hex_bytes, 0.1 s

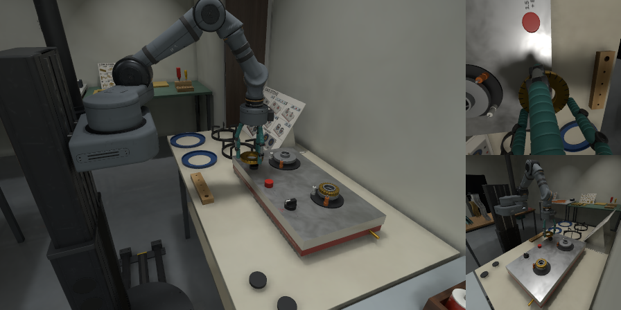R 76 446 884, 0 100 -1, -49 -1 -87, 88. Base. Camera 588, 0 45 89, 100 -1 0

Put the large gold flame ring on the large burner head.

8B07067E3800800800625800800800
